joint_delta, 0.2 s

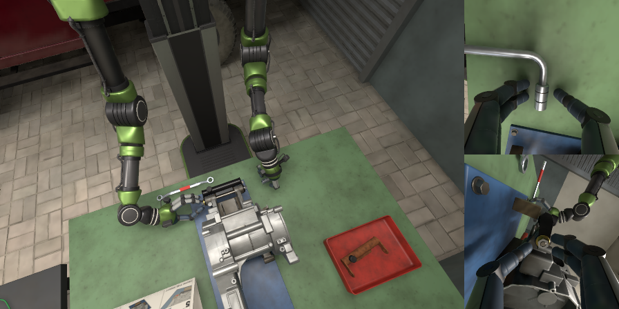R joints 22 9 56 58 -77 -146, 480 -149 864, 0 100 0, -48 0 88, 30, tips 0 -24 146, 12 23 147, -12 23 146. L joints -16 -9 93 -22 -50 -144, 456 145 797, 0 0 -100, 98 18 0, 38, tips 0 28 145, 12 -27 147, -12 -27 146. Torso joints 725. Base. Camera 721 -56 1682, -43 10 -90, 33 94 -5

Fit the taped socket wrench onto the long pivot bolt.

R500501499500500500501t500500500i500500500m500499500 L500500497499502501491t500495500i500505500m500505500 B500500500
